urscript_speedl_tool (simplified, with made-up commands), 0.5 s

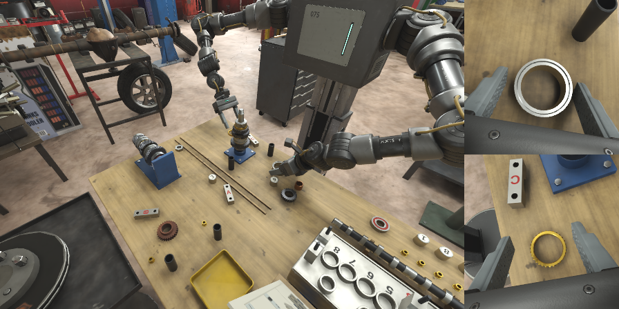R 8 559 848, 40 75 -52, -80 0 -60, 67. L 191 600 595, -42 75 51, 77 0 64, 75. Base. Camera 618, 0 67 75, 100 0 0

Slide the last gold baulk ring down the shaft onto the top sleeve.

right: speedl(in_tool([0.000, 0.000, 0.000, 0.00, 0.00, 0.00]), a=5)
right: rq_move(101)
left: speedl(in_tool([0.000, 0.001, 0.001, 0.00, 0.00, 0.00]), a=5)
left: rq_move(143)
set_base([0.000, 0.000, 0.000])
